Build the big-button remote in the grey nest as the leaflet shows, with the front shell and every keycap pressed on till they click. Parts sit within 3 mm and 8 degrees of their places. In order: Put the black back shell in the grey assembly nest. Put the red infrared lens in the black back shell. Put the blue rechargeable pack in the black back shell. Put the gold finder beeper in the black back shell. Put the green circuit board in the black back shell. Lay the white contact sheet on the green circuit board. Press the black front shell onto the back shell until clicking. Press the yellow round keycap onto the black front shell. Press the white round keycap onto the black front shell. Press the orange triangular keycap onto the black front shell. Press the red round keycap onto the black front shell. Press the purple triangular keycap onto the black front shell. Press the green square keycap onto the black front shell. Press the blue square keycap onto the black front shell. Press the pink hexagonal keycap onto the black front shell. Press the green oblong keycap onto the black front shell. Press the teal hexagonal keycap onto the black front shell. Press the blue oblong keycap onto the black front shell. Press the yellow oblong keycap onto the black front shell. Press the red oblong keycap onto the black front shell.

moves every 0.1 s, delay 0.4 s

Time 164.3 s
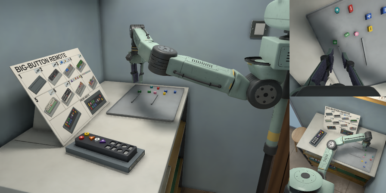C520 R489581547501600500580499440024e515539462

R500504500
hold
hold
R500502500500494500500
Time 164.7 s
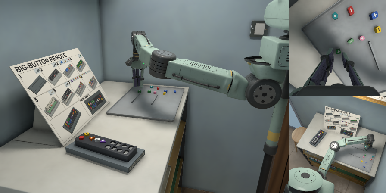C520 R490589553500600500571499429024e515544468

R501504499500489500500
R501507499500487500500
R501508499500487500500e499500499
R501509500
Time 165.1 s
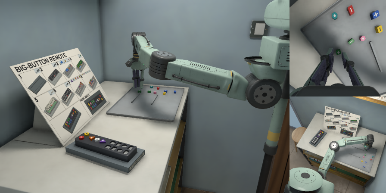C520 R490590553500600501571500429024e515544467

R500507500500497500500
R500506500
R500504500
R500502500
